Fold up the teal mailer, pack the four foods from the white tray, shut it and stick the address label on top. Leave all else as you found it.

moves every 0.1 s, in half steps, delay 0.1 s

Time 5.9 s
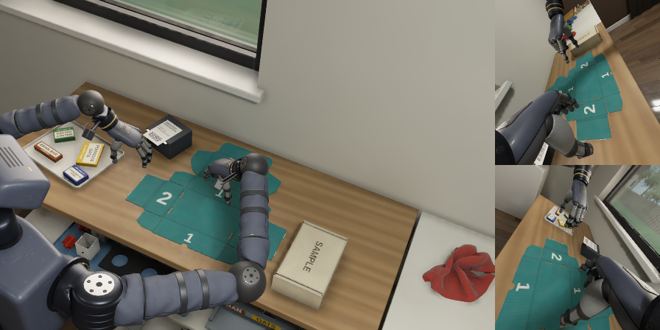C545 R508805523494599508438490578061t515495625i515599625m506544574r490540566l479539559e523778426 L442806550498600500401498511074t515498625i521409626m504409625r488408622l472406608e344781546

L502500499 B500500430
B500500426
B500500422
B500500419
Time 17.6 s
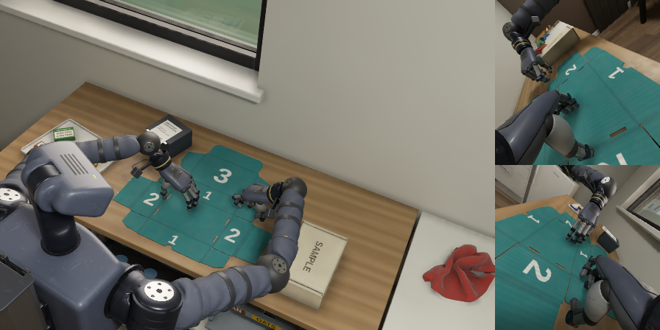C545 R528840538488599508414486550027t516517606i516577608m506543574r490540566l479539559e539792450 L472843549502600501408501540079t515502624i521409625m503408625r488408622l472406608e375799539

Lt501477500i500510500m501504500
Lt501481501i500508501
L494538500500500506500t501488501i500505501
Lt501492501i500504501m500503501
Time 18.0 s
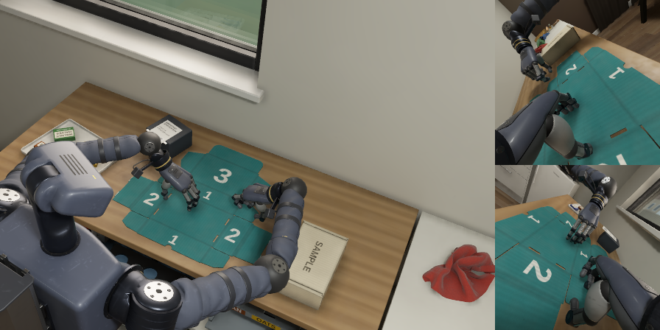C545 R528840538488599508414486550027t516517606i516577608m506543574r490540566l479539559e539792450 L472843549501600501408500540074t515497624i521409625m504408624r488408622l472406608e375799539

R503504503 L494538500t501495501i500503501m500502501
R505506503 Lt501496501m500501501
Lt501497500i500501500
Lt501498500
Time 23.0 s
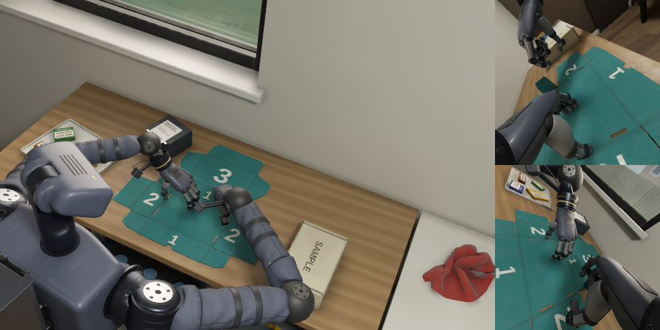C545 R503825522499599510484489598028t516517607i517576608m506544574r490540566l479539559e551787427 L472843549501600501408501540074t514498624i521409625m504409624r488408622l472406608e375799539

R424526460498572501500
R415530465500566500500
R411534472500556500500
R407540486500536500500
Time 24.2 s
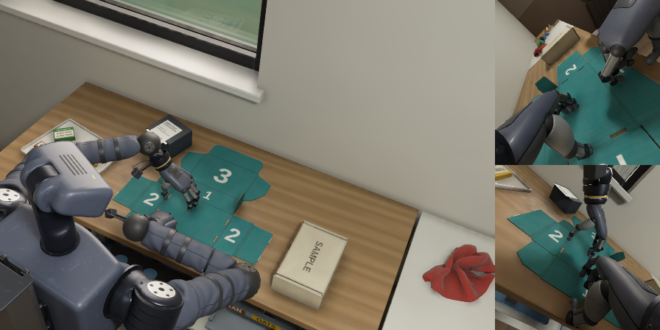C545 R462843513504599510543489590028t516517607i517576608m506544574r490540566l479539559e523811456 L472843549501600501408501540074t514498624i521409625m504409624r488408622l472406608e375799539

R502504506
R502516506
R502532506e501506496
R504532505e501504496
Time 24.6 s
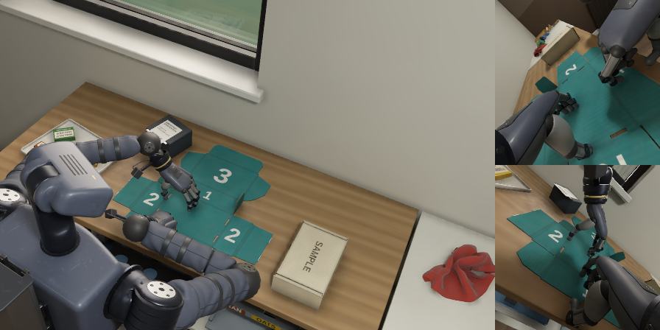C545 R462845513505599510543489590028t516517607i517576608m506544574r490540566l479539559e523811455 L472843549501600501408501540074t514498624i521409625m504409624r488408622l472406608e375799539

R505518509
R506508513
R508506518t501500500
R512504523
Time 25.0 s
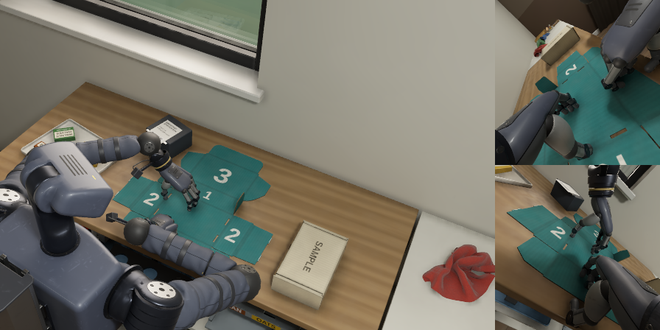C545 R462848514505599510543489590028t515517607i517576608m506544574r490540566l479539559e523811455 L472843549501600501408501540074t514498624i521409625m504409624r488408622l472406608e375799539

R516504529
R514504525
hold
R510508518t500505499
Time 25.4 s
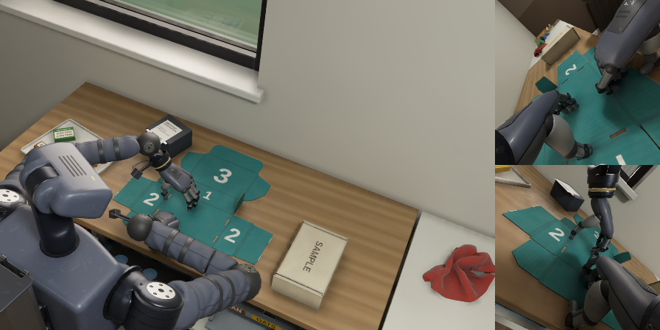C545 R463847517504599509542490590032t516513608i517576608m506544574r490540566l479539559e524811455 L472843548501600502408501540074t514498624i520409625m503409624r488408622l472406608e375800539

Rt500506498
Rt500507498
Rt500508498
R510504518t500508497
R510500518t500509497
R510496518
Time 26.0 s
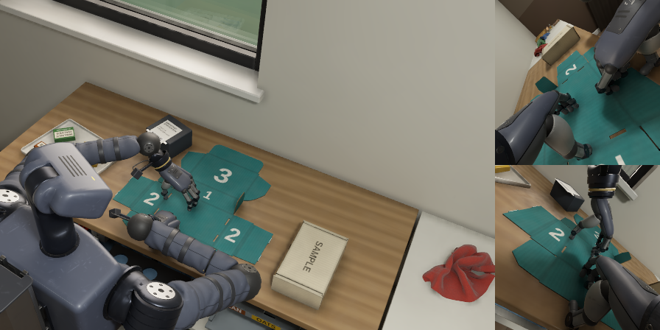C545 R463847517504599509542490590030t516515608i517576608m506544574r490540566l479539559e524811455 L472843549502600502408501539074t513498624i520409625m503409624r488408622l472406608e375799539

R510484518t500508496
R511474520
R514468523t499508495 Lt503497501i501504501r500508500l500505501
R516462529 Lm501501501l500507502
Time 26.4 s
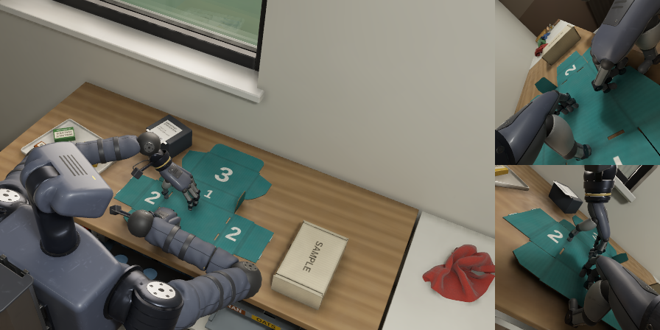C545 R464843518504599509542490590028t517516608i517576608m506544574r490540566l479539559e524809456 L472843549502600502408501539075t511498624i520408625m503409624r488410622l472408608e375800539

R519460540e506470517
R524466547t499504497
R514478529t500496502
Rt500494503
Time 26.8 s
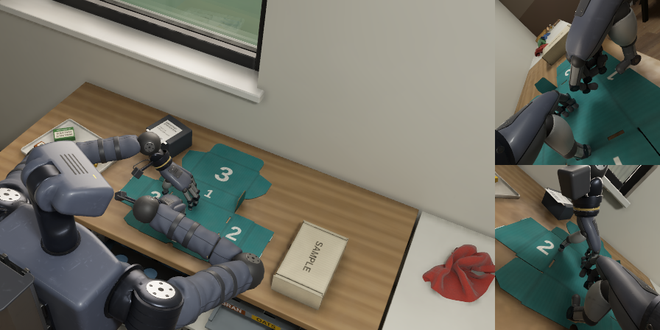C545 R468836525505599510543489590023t516522605i517576608m506544574r490540566l479539559e525804459 L472843549502600502408501539074t511498624i520408625m503409624r488416622l472413610e375799539

R502500506
hold
R501502504t500499500
R494512487
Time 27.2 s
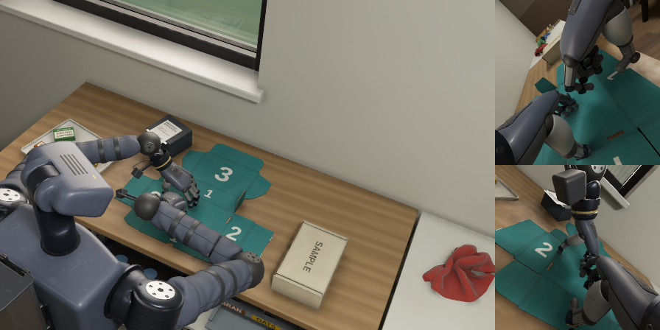C545 R468835525505599510543489590027t516517607i517576608m506544574r490540566l479539559e525804459 L472843549502600502408501539074t511498624i520408625m503409624r488416622l472413610e375799539

R484528470
R480538458
R479538456
R484526471
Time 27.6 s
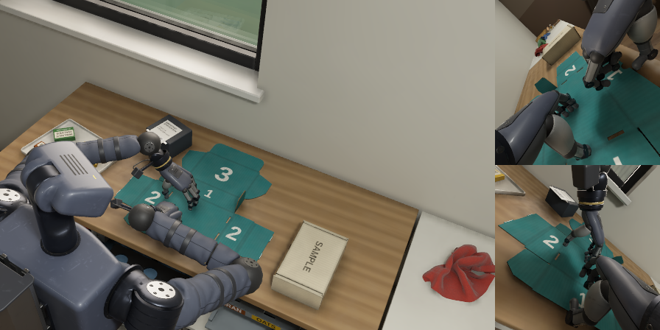C545 R464842517505599510543489590028t516517607i517576608m506544574r490540566l479539559e524809457 L472843549502600502408501539074t511498624i520409625m503409624r488416622l472413610e375799539

R494512489
R500504500
Re501494504
hold
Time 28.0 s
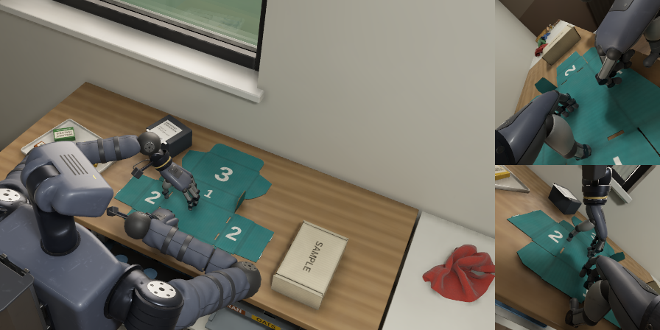C545 R462843515505599510543489590028t516517607i517576608m506544574r490540566l479539559e523810456 L472843549502600502408501539074t511498624i520409625m503409624r488416622l472413610e375799539

hold
R503520503
R504536505
R504532505
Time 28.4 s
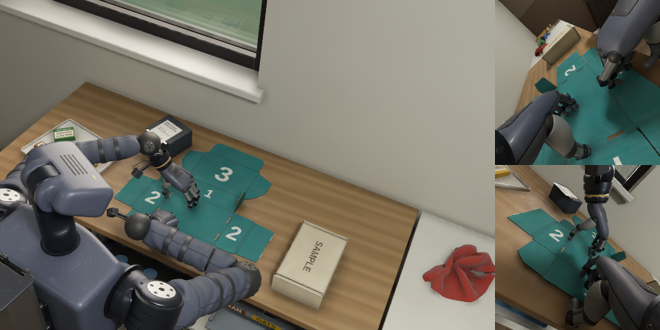C545 R463847515505599510543489590028t516517607i517576608m506544574r490540566l479539559e523811455 L472843549502600502408501539074t511498624i520409625m503409624r488416622l472413610e375799539

R505514509
R507506515
R511506520
R513506527
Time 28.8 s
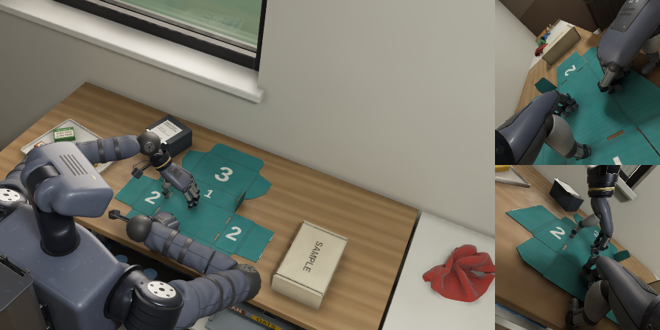C545 R463848517504599510543489590028t516517607i517576608m506544574r490540566l479539559e524811455 L472843549502600502408501539074t511498624i519408625m503409625r488416622l472413610e375799539

R516506530
R514506525
hold
Rt500505499
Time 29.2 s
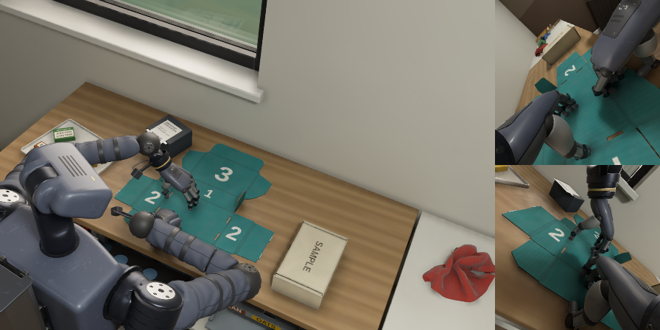C545 R464847519504599509542490590032t516512608i517576608m506544574r490540566l479539559e524810455 L472843549502600502408501539074t510498624i519408625m503409625r488416622l472413610e375800539

R512508517t500506498
Rt501507498
R512506517t501508498
R512500517t501509497
R513492519t500509497
R513484521t500510496e503484509
R515470527e504476513
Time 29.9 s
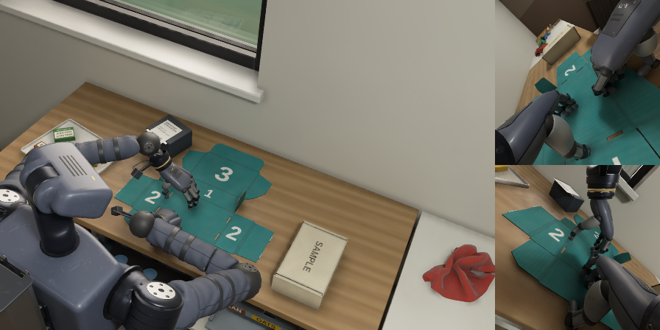C545 R464846519504600509542490590031t517514609i517576608m506544574r490540566l479539559e524809456 L472843549502600502408501539074t510498624i519408625m503409625r488416622l472413610e375800539

R518460534t499511495
R523456545t499510495
R527460550t499509495
R523478539
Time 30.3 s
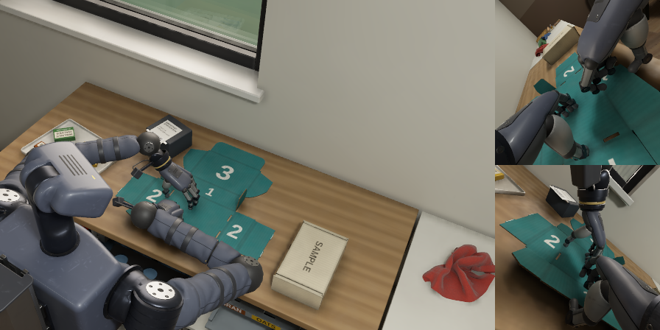C545 R466837524504599510542489590026t516518606i517576608m506544574r490540566l479539559e525804459 L472843550502600502408501539074t507497624i519409625m503409625r488416622l472413610e375799539

R516500524t500505497
Rt500502499
R508510510t500499500
Rt499497501
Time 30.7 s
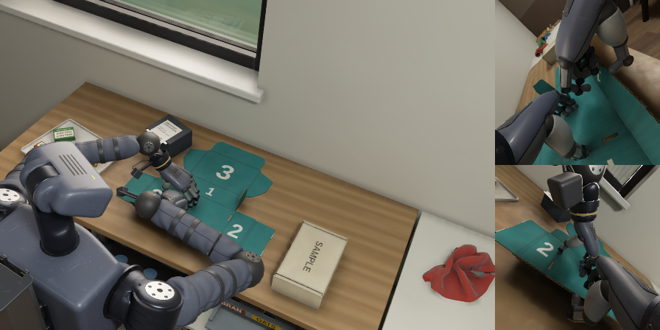C545 R468835527504599510543489590021t516524603i517576608m506544574r490540566l479539559e525803460 L472843549502600502408501539074t507498624i519409625m503409625r488416622l472413610e375799539

Rt499496501
R504508505t499496501
R502510499t500497501
R491520480t500497501
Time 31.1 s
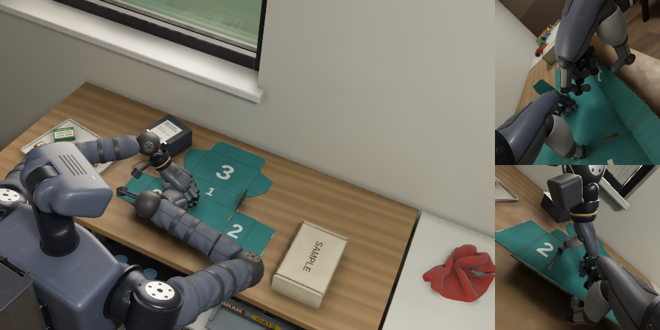C545 R468835526504599510543489590026t516519606i517576608m506544574r490540566l479539559e525803460 L472843549502600502408501539074t507498624i519409625m503409625r488416622l472413610e375799539

R485534461e498520488
R490554463e502524480
R506562481
R523538507
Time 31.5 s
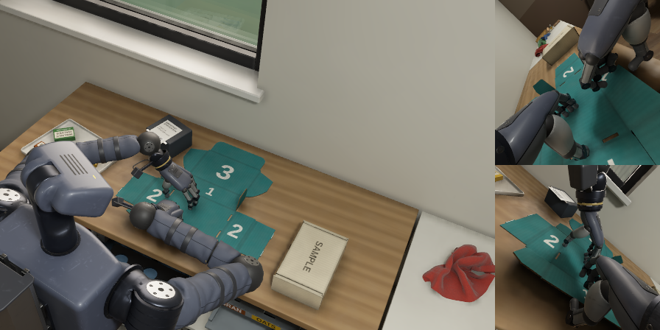C545 R465843519505599510543489590028t516517607i517576608m506544574r490540566l479539559e525808456 L472843550502600502408501539074t508498624i519409625m503409625r488416622l472413610e375799539

R537504528
R544474532
R549458526
R552456529e527464498
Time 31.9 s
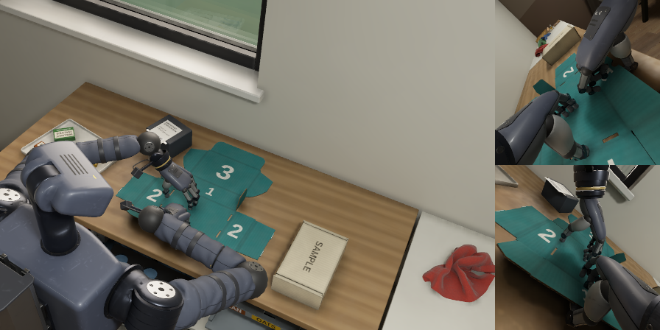C545 R473843524505599510543489590028t516516607i517576608m506544575r490540566l479539559e529805454 L472843550502600502408501539074t508498624i519409625m503409625r488416622l472413610e375799539

R553464539e523464499
R558478548t499502499
R560494554t498503499
R560514554
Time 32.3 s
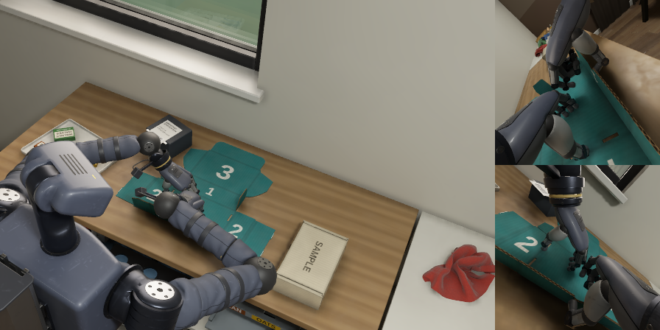C545 R483836531505599510543489590029t518515607i517576608m506544575r490540566l479539559e533800453 L472843550502600502408501539074t508498624i519409625m503409625r488416622l472413610e375799539

R554528550t497503499
R535524530t497503498
R509506510500502500500
R484474484e503486508
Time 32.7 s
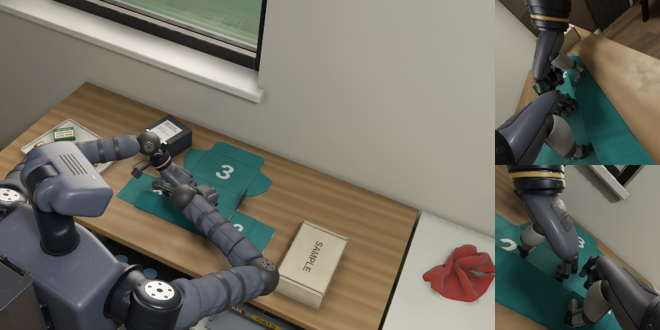C545 R491838538504599510543490590029t518516607i517576608m506544575r490540566l479539559e534800452 L472843549502600502408501539074t507497624i519409625m503409625r488416622l472413610e375799539

R463442466t497502499i500502500
R467436464500496500500t498500500i499502500
R487450475497488499500t499497502i499504502
R521470480493470498500t501495503
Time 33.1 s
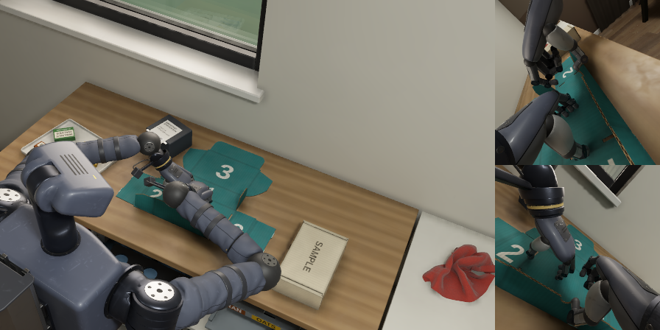C545 R485827532505599510542489590027t514518606i516578608m506544575r490540566l479539559e535795453 L472843550502600502408501539074t508498624i519409625m503409625r488416622l472413610e375800539

R548480478491450497500t501495504i499503504
R566488470490432495500t501496504i499502504
R568490465489422493500t501497504i500503505
R558492464489422491500t500496506i500503505
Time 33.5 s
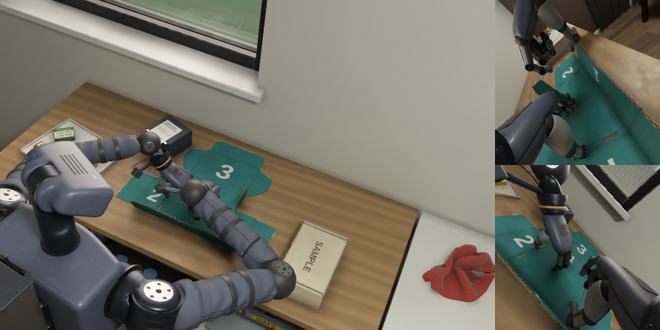C545 R495823525506600505503494600036t515512611i515582613m506544575r490540566l479539559e548788437 L472843550502600502408501539074t508498624i519409625m503409625r488416622l472413610e375799539

R543496463490426489500i500503505e531464441
R536504442491426486500t500496507i500503506e526468439
R536514417492428482500t500498504
R546518396494430477500t500496506i500503506
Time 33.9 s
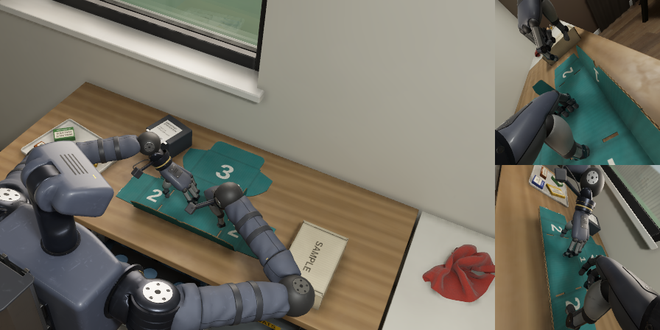C545 R504822514513599503450504587043t515507619i515587621m506544575r490540566l479539559e554782423 L472843550502600502408501539074t508498624i519409625m503409625r488416622l472413610e375799539

R557520391498432475500t500498504
R558518407499442479500t501496503i500505502
R550512433499456484500t502496502
R530508465499474490500t502496501
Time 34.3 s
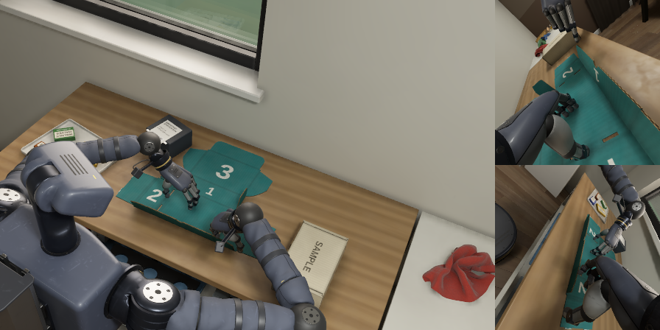C545 R516825493526596512419514557049t515503624i515592625m506544575r490540566l479539559e556779403 L473843549502600502408501539074t508498624i519409625m503410625r488416622l472413610e375799539

Rt499498500
hold
hold
R509548514497498497500
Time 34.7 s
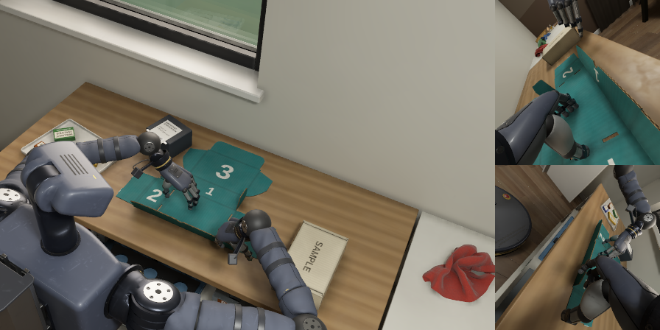C545 R518826490528595514415517551053t515500624i515593625m506544575r490540566l479539559e556778401 L473843549502600502408501539074t508498624i519409625m503409625r488416622l472413610e375799539

R515588527496498495500
R523582537497498497500
R530546545
R530512553499500498500e497502543
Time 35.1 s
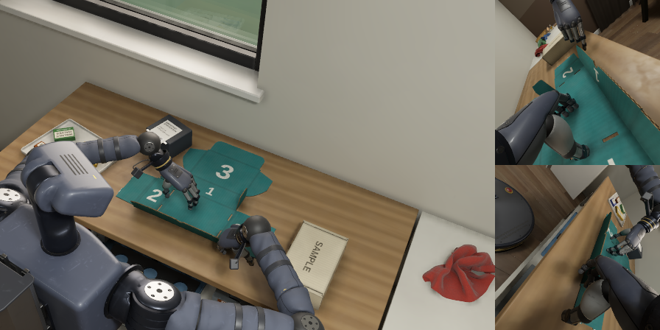C545 R522839496530595513415520549053t515500624i515593625m506544574r490540566l479539559e555784407 L473843549502600502408501539074t508498624i519409625m503409625r488416622l472413610e375799539

R526488561
R514480569
R498484572498500501500
R478490566491502505500
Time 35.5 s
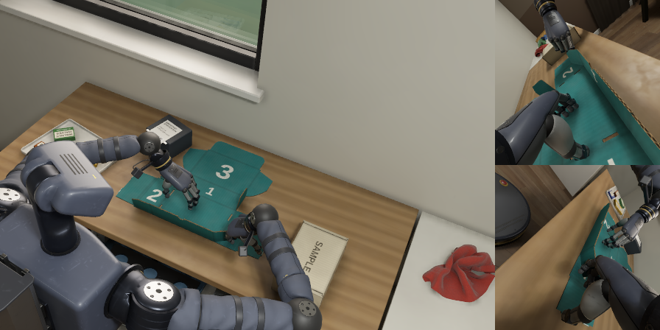C545 R526837508530595512415521549053t515500624i515593625m506544574r490540566l479539559e554784420 L473843549502600502408501539074t508498624i519409625m503410625r488416622l472413610e375799539

R461492559486504509500
R447494545480504511500
R437496527478506511500
R434502503480506511500
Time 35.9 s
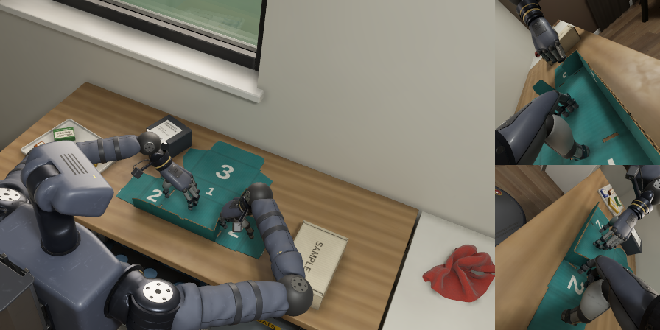C545 R517835518524597501415521549053t515500624i515593625m506544574r490540566l479539559e549785435 L473843549502600502408501539074t508498624i519409625m503409625r488416622l472413610e375799539

R436508485482504510500i500500501e490500522
R456510481489502506500
R479508492495502504500
R506506513i501501500
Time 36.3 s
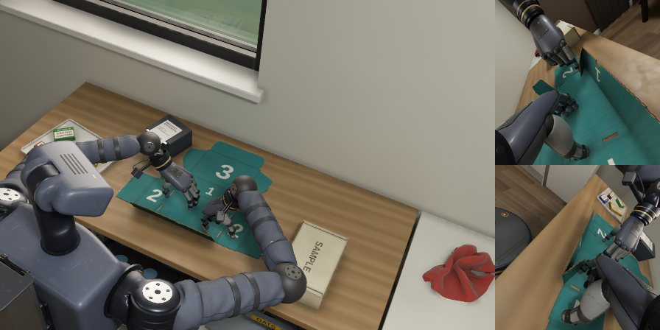C545 R505836515519598490415521549053t515500624i514592626m506544574r490540566l479539559e548785438 L472843549502600502408501539074t508498624i519409625m503409625r488416622l472413610e375799539

R528500529500500500500
R556490530507498496500
R575478522513496494500t500502500i500499499
R572450514511498503500t500506500i500497500m500500499
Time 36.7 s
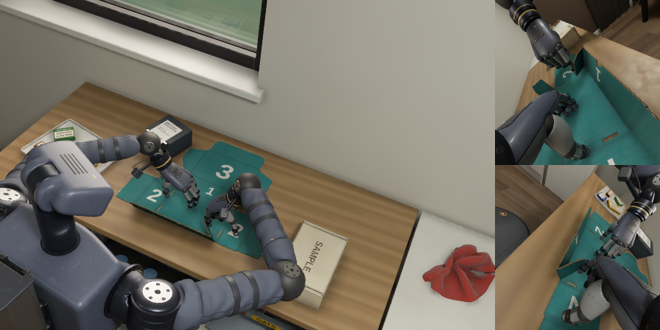C545 R513835520520598493415521549053t515500624i515593626m506544574r490540566l479539559e548784438 L472843550502600502408501539074t508498624i519409625m503409625r488416622l472413610e375799539

R556428511505498515500t501517501i501486501m500500497r500500498l500500498
R541434510502498525500t502530497i502472498r500500497
R536460507503498528500t500499496i499499494m500500501r500500501l500500501
R536492501507496527500t500494494i499506495r500500502
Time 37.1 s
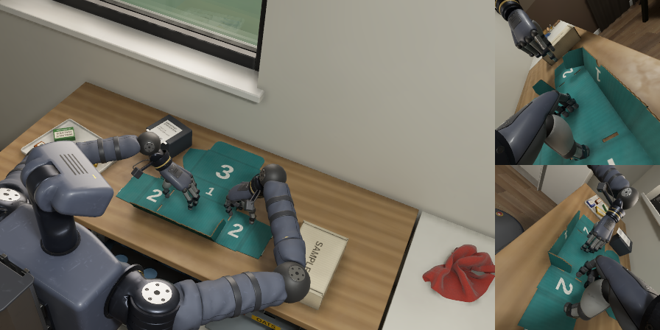C545 R523822521508600498413508548020t516523624i517572625m506544572r490540564l479539558e549782436 L472843549502600502408501539074t508498624i519409625m503409625r488416622l472413610e375799539

R537516496509496522500t500496500i500503500m500500499r500501499l500500499
R538526494508496518500t499492499i499505497m500500501r500501500l500500501
R542528493508496516500t499497494i499502492l500500501e503514484
R546534491504498511500t500501486
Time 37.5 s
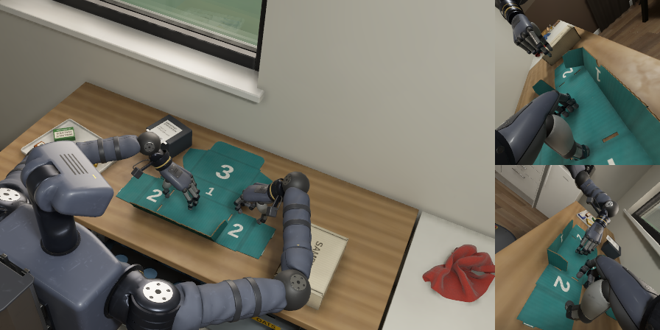C545 R530824520492600505412490546036t515511621i515581620m506543573r490541565l479539559e550786433 L472843549502600502408501539074t508498624i519409625m503409625r488416622l472413610e375799539

R548542493502500506500t500502491i500498492
R547564497t500504492i501496492
R544578500t500503496i501496494
R528556501t500505498i500496500m500500499r500500499l500500499
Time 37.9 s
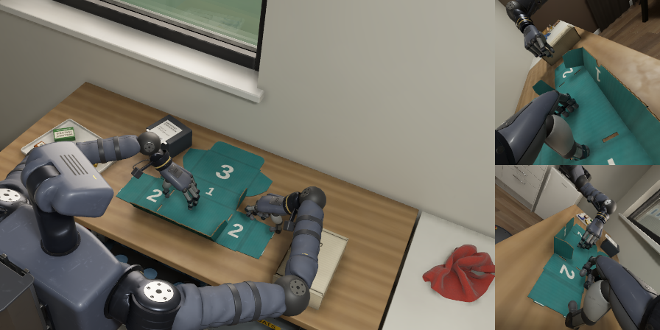C545 R540835518487599507412486545031t516515608i516579609m506543574r490541566l479539560e549790433 L472843549502600502408501539074t508498624i519409625m503409625r488416622l472413610e375800539

R509522503t501512497i501490498m500500497r500500497l500500497
Rt500500499i500499499m500501500r500499500l501500500
Rt500497500m500500501l500500501
hold
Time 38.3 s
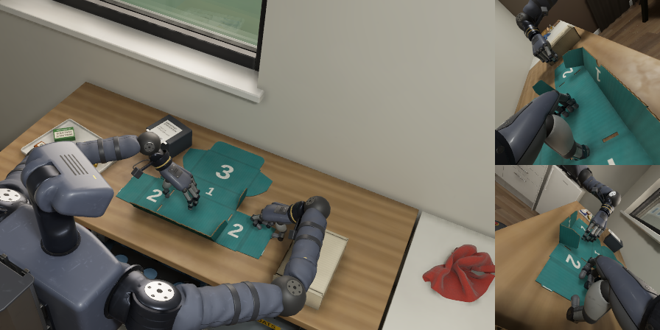C545 R542839518488599506412486545023t516521606i516574607m506544573r491540565l479539559e548791434 L473843549502600502408501539074t508498624i519409625m503409625r488416622l472413610e375800539

hold
R501532504
R499558504
R497552505
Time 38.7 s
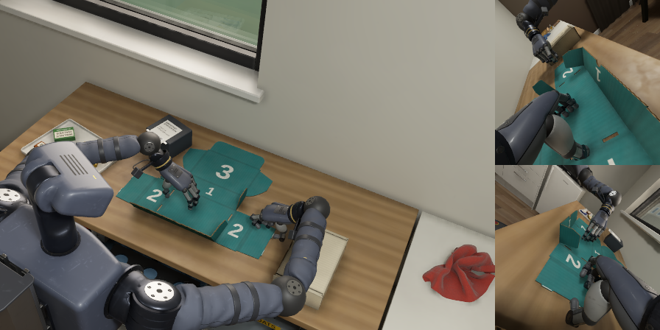C545 R542843518488599506412486545027t516517607i516576607m506544574r491540566l478539559e547794435 L472843549502600502408501539074t508498624i519409625m503409625r488416622l472413610e375800539

R498524507
R492510507
R486506509
R482504510
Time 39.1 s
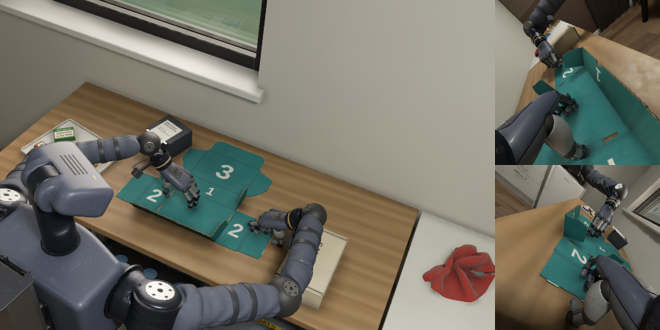C545 R541848519488599507412486545027t516517607i516576607m506544574r491540566l478539559e546795435 L472843549502600502408501539074t508498624i519409625m503409625r488416622l472413610e375800539

R484504509
R490504508
R492506507
hold
